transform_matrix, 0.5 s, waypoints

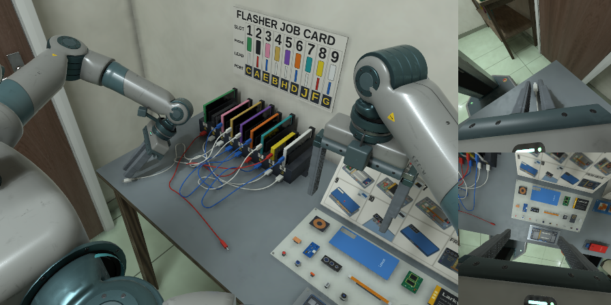R 490 -325 287, 0 0 -100, 0 -100 0, 128. L 428 318 43, -59 38 -71, 55 84 0, 21. Base. Camera 39 -425 756, 59 50 -64, 64 -77 -1
right matrix: 1.000 0.000 -0.002 0.490 0.000 -1.000 0.001 -0.325 -0.002 -0.001 -1.000 0.287; gripper: 0.128
left matrix: -0.590 0.546 -0.594 0.428 0.387 0.838 0.385 0.318 0.708 -0.003 -0.706 0.043; gripper: 0.021
base: 0.000 0.000 0.000

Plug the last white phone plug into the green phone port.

right matrix: 1.000 0.000 -0.001 0.490 0.000 -1.000 0.001 -0.325 -0.001 -0.001 -1.000 0.287
left matrix: -0.590 0.546 -0.595 0.426 0.387 0.838 0.385 0.319 0.708 -0.003 -0.706 0.016
